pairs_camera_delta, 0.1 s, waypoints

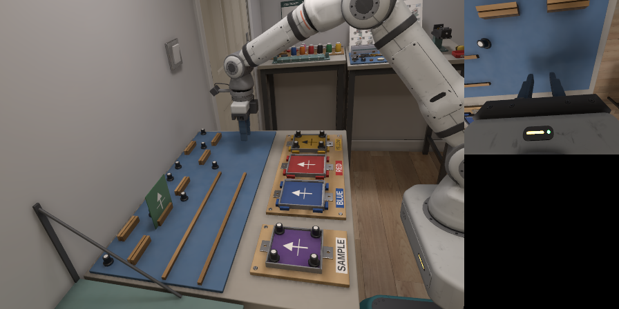R 43 -66 1019, 10 86 50, 26 -50 82, 32. Base. Camera 506, -13 -86 -48

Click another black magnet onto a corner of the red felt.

position x=-53 y=-2 z=+18 rotation rx=-0.3 ry=+0.4 rz=-0.6 | base forward=+1 left=+0 turn_left=+0.0
